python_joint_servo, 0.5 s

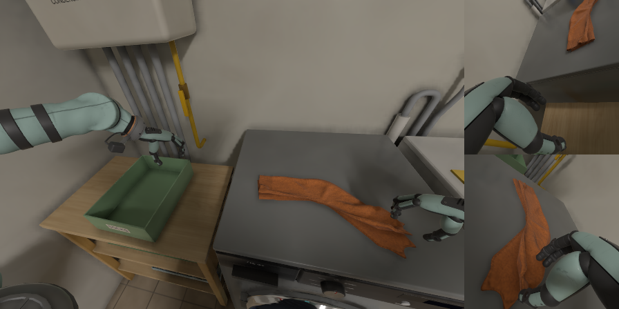R joints 101 87 -97 115 119 -35 -8, 509 -216 915, 4 7 -100, 58 81 8, 46, tips 13 10 105, 18 68 106, 3 68 105. L joints 65 113 -56 112 135 -53 -8, 470 389 982, 1 0 -100, -83 56 -1, 52, tips 13 -7 104, 18 -71 105, 3 -72 105. Torso joints 178. Base. Head 24 28. Camera 188 37 1305, 69 35 -63, 39 -92 -8
right.servo_j([1.756, 1.523, -1.689, 2.001, 2.076, -0.607, -0.139])
right.gripper.move(0.046)
right.move_thumb(0.013, 0.010, 0.105)
right.move_index(0.018, 0.068, 0.106)
right.move_middle(0.003, 0.068, 0.105)
left.servo_j([1.133, 1.973, -0.971, 1.956, 2.355, -0.917, -0.131])
left.gripper.move(0.052)
left.move_thumb(0.013, -0.007, 0.104)
left.move_index(0.018, -0.071, 0.105)
left.move_middle(0.003, -0.072, 0.105)
torso.move(0.178)
base.move(0.000, 0.000, 0.000)
head.move(0.413, 0.492)

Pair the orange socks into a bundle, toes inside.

right.servo_j([1.842, 1.509, -1.787, 2.075, 1.679, -0.565, 0.383])
right.gripper.move(0.033)
right.move_thumb(0.013, 0.020, 0.104)
right.move_index(0.018, 0.061, 0.105)
right.move_middle(0.003, 0.063, 0.105)
left.gripper.move(0.051)
